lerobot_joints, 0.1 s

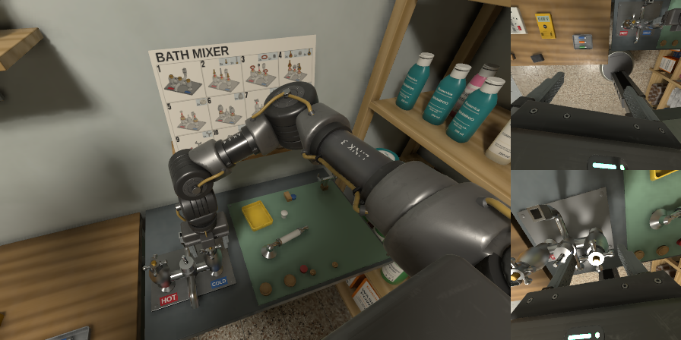R joints 88 9 -113 96 -68 -5 6, 479 -79 144, 0 -1 -100, -15 -99 0, 76. L joints 153 36 -122 122 -72 45 146, 400 271 531, 0 0 -100, -39 -92 0, 110. Torso joints 924. Base. Head -27 43. Camera 124 -38 761, 65 -33 -69, -46 -89 0
{"right_j1.pos": 88.2, "right_j2.pos": 8.9, "right_j3.pos": -112.8, "right_j4.pos": 96.3, "right_j5.pos": -67.5, "right_j6.pos": -4.5, "right_j7.pos": 5.7, "right_grip.pos": 69, "left_j1.pos": 152.5, "left_j2.pos": 36.4, "left_j3.pos": -122.2, "left_j4.pos": 122.4, "left_j5.pos": -72.2, "left_j6.pos": 45.3, "left_j7.pos": 145.9, "left_grip.pos": 100, "t1.pos": 924.2, "forward.pos": 0.0, "left.pos": 0.0, "turn_left.pos": 0.0, "pan.pos": -27.3, "tilt.pos": 43.4}

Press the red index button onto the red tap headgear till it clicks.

{"right_j1.pos": 88.3, "right_j2.pos": 8.9, "right_j3.pos": -112.7, "right_j4.pos": 96.8, "right_j5.pos": -67.7, "right_j6.pos": -4.6, "right_j7.pos": 6.2, "right_grip.pos": 69, "left_j1.pos": 152.5, "left_j2.pos": 36.4, "left_j3.pos": -122.2, "left_j4.pos": 122.4, "left_j5.pos": -72.2, "left_j6.pos": 45.3, "left_j7.pos": 146.0, "left_grip.pos": 100, "t1.pos": 924.3, "forward.pos": 0.2, "left.pos": 0.0, "turn_left.pos": 0.0, "pan.pos": -27.1, "tilt.pos": 43.4}
